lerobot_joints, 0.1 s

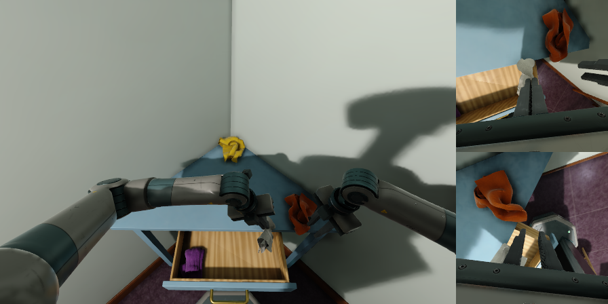R joints 22 58 -46 133 -121 93 -49, 373 -295 932, -3 8 -100, -95 -32 0, 29. L joints 48 15 -82 117 -131 79 -86, 385 -127 933, -1 -42 -91, -2 -91 42, 2. Torso joints 875. Base. Head 0 49. Camera 133 -2 1597, 66 0 -75, 0 -100 0
{"right_j1.pos": 22.2, "right_j2.pos": 58.4, "right_j3.pos": -46.0, "right_j4.pos": 133.3, "right_j5.pos": -120.9, "right_j6.pos": 92.9, "right_j7.pos": -48.8, "right_grip.pos": 22, "left_j1.pos": 48.0, "left_j2.pos": 14.6, "left_j3.pos": -82.4, "left_j4.pos": 117.2, "left_j5.pos": -130.6, "left_j6.pos": 78.8, "left_j7.pos": -86.2, "left_grip.pos": 2, "t1.pos": 874.7, "forward.pos": 0.0, "left.pos": 0.0, "turn_left.pos": 0.0, "pan.pos": 0.0, "tilt.pos": 48.6}

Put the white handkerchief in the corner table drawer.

{"right_j1.pos": 22.2, "right_j2.pos": 58.4, "right_j3.pos": -46.0, "right_j4.pos": 133.3, "right_j5.pos": -120.9, "right_j6.pos": 92.9, "right_j7.pos": -48.8, "right_grip.pos": 22, "left_j1.pos": 46.1, "left_j2.pos": 12.9, "left_j3.pos": -84.4, "left_j4.pos": 120.5, "left_j5.pos": -134.2, "left_j6.pos": 81.1, "left_j7.pos": -81.8, "left_grip.pos": 0, "t1.pos": 874.7, "forward.pos": 0.1, "left.pos": 0.0, "turn_left.pos": 0.0, "pan.pos": 0.0, "tilt.pos": 48.6}
